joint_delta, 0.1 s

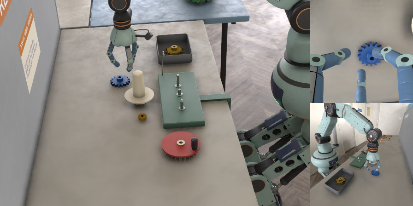R joints 5 36 77 1 56 -53, 569 -48 65, 0 0 -100, 67 75 0, 45, tips 0 -30 147, 26 15 147, -26 15 146. Torso joints 163. Base. Camera 505 1533 1004, -2 -82 -58, -100 5 -5

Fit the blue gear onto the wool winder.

R484525454498518516501i500500500m500500500 B500500500
